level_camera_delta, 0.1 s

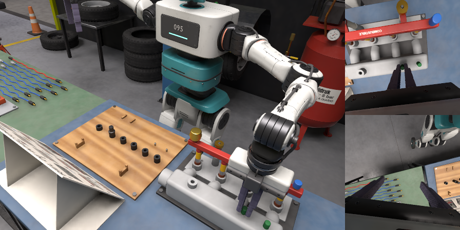R -442 343 1142, 0 100 0, 54 0 -84, 128. L 205 550 350, 0 100 0, 82 0 -57, 13. Base. Camera 651, 2 60 80, 100 -4 0

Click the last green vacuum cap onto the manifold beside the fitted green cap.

R500500500 L499508500500500500487 B500500500
